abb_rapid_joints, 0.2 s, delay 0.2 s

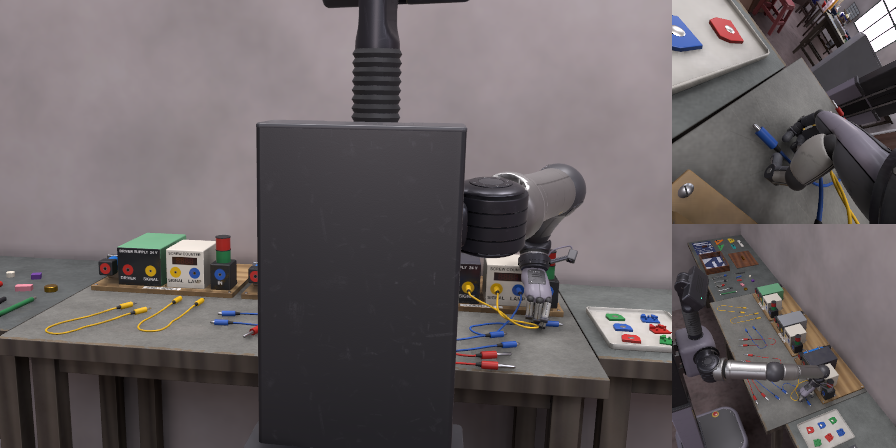R joints 97 32 40 49 131 94 4, 503 -306 1, 8 0 -100, -100 0 -8, 11, tips 14 23 91, 14 56 92, 5 37 62, -8 34 56. Torso joints 707. Base. Camera -897 -89 469, 97 14 -19, 15 -99 1
MoveAbsJ [96.9,31.8,40.4,49.0,130.7,94.3,4.2], vmax, fine, tool0;
g_MoveTo 11.3;
Set_thumb [14.2,22.6,90.8];
Set_index [14.3,56.2,91.8];
Set_middle [5.4,36.8,61.9];
Set_ring [-8.2,33.6,55.6];
Set_torso [707.2];
Set_base [0.0,0.0,0.0];

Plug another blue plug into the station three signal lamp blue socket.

MoveAbsJ [96.0,31.3,40.5,46.8,130.7,94.9,3.0], vmax, fine, tool0;
g_MoveTo 2.9;
Set_thumb [15.2,27.6,90.8];
Set_index [16.0,47.9,91.9];
Set_middle [5.4,36.8,62.1];
Set_ring [-8.2,33.6,55.7];
Set_base [0.1,0.0,0.0];
